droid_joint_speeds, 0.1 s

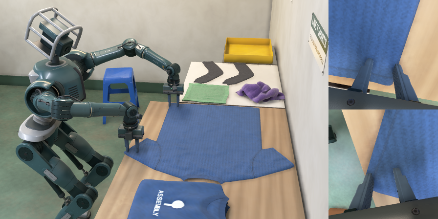R joints 115 49 -124 99 -76 72 -46, 474 -264 814, 0 1 -100, 100 -1 0, 35. L joints 107 26 -125 63 -62 74 -62, 590 222 815, 0 -2 -100, -100 0 0, 35. Torso joints 249. Base. Camera 923 -1801 1836, -17 87 -46, 98 18 -2

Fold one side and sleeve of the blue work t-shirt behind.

[0.00, 0.00, 0.00, 0.00, 0.00, -0.01, 0.00, 0.71, -0.03, -0.01, 0.00, -0.03, -0.01, -0.03, -0.01, 0.71, -0.001, 0.000, 0.000, 0.00]
